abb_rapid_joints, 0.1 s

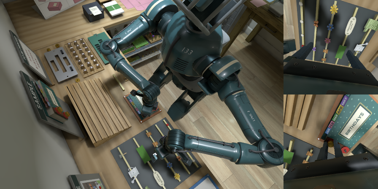R joints 75 -1 -92 100 -105 90 149, 308 97 55, 0 0 -100, -74 -68 0, 20. L joints 101 75 -107 122 89 -83 -44, 369 322 112, 0 0 -100, 100 -1 0, 110. Torso joints 369. Base. Camera 609 367 936, -33 -37 -87, -83 55 9
T_ROB_R: MoveAbsJ [75.3,-1.4,-92.3,100.0,-105.0,90.4,149.2], vmax, fine, tool0;
T_ROB_R: g_MoveTo 19.8;
T_ROB_L: MoveAbsJ [100.8,74.9,-106.9,121.6,88.9,-82.9,-44.5], vmax, fine, tool0;
T_ROB_L: g_MoveTo 110.0;
Set_torso [368.6];
Set_base [0.0,0.0,0.0];

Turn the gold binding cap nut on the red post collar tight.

T_ROB_R: MoveAbsJ [75.3,-1.4,-92.3,100.0,-105.0,90.5,149.6], vmax, fine, tool0;
T_ROB_R: g_MoveTo 33.8;
Set_base [0.0,0.2,0.0];
